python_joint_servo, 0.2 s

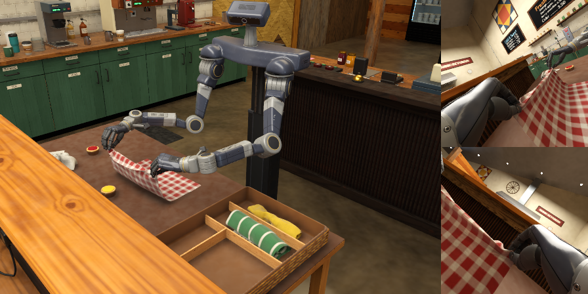R joints 4 29 35 72 62 -57 -78, 659 -304 144, 68 23 -69, 66 21 72, 0, tips 15 44 122, 22 56 126, 3 54 125, -13 49 122, -27 51 110. L joints 25 55 -48 46 113 -55 -73, 673 64 172, 22 -62 -76, -46 61 -64, 0, tips 17 -41 125, 18 -55 127, 4 -48 126, -13 -47 122, -28 -49 109. Torso joints 648. Base. Camera 1497 1201 964, -65 -62 -44, -69 72 0
right.servo_j([0.072, 0.506, 0.606, 1.248, 1.082, -0.991, -1.364])
right.gripper.move(0.000)
right.move_thumb(0.015, 0.044, 0.122)
right.move_index(0.022, 0.056, 0.126)
right.move_middle(0.003, 0.054, 0.125)
right.move_ring(-0.013, 0.049, 0.122)
right.move_little(-0.027, 0.051, 0.110)
left.servo_j([0.429, 0.951, -0.845, 0.805, 1.965, -0.957, -1.278])
left.gripper.move(0.000)
left.move_thumb(0.017, -0.041, 0.125)
left.move_index(0.018, -0.055, 0.127)
left.move_middle(0.004, -0.048, 0.126)
left.move_ring(-0.013, -0.047, 0.122)
left.move_little(-0.028, -0.049, 0.109)
torso.move(0.648)
base.move(0.000, 0.000, 0.000)

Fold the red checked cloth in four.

right.servo_j([0.075, 0.517, 0.605, 1.223, 1.081, -0.982, -1.377])
right.move_thumb(0.018, 0.067, 0.111)
right.move_index(0.020, 0.040, 0.119)
right.move_middle(0.005, 0.046, 0.122)
left.servo_j([0.408, 0.962, -0.829, 0.761, 1.977, -0.971, -1.324])
left.move_thumb(0.017, -0.067, 0.114)
left.move_index(0.019, -0.038, 0.120)
left.move_middle(0.005, -0.041, 0.122)
left.move_ring(-0.013, -0.048, 0.122)
